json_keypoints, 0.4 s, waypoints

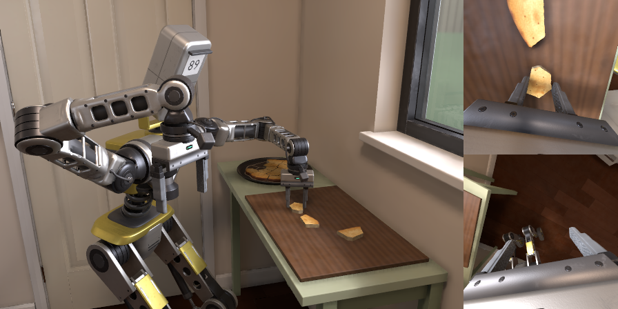R 358 -345 317, 0 0 -100, -13 -99 0, 110. L 371 304 36, 0 0 -100, -93 -36 0, 46. Base. Camera 815 -973 650, -46 84 -31, 88 47 -2
{"right": {"points": [357.8, -345.3, 437.3, 365.7, -280.5, 317.5, 349.4, -409.4, 317.2]}, "left": {"points": [371.4, 303.5, 156.0, 340.6, 291.9, 36.0, 402.2, 315.3, 36.0]}, "base": [0.0, 0.0, 0.000]}

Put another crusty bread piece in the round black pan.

{"left": {"points": [362.0, 314.8, 178.2, 333.1, 301.0, 58.2, 390.6, 328.8, 58.1]}}
